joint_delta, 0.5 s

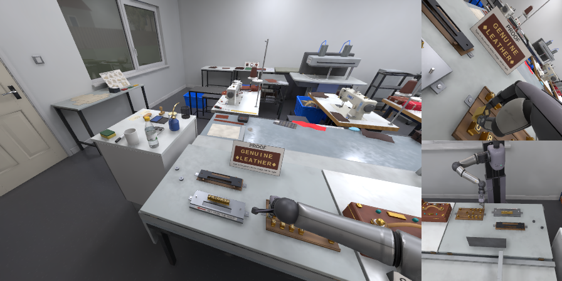R joints 102 71 57 122 -137 -63 87, 474 -247 84, 0 0 -100, 94 -35 0, 5, tips 13 26 104, 14 49 106, 5 38 53, -9 36 47. Torso joints 811. Base. Camera 139 -3 672, 82 0 -57, 0 -100 0

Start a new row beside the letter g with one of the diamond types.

R436180558376543431655495t501509498i501491497m500500500r500500500 T499 B500500500
